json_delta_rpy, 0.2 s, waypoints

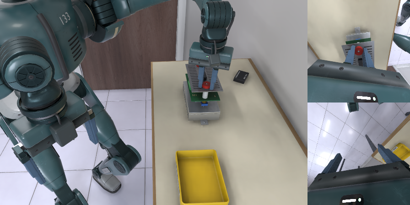R 391 -144 946, 0 0 -100, 0 100 0, 110. L 433 291 889, 0 0 -100, -93 -37 0, 23. Base. Camera 710 -232 1325, -52 54 -66, 74 67 -3

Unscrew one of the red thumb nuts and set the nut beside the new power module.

{"right": {"position": {"x": -0.3, "y": 0.0, "z": 0.2}}, "left": {"position": {"x": 0.0, "y": 0.0, "z": 2.0}, "rotation": {"roll": 0.0, "pitch": 0.0, "yaw": -10.5}, "grip": 0.30}, "base": {"forward": -0.4, "left": 0.1, "turn_left": 0.0}}
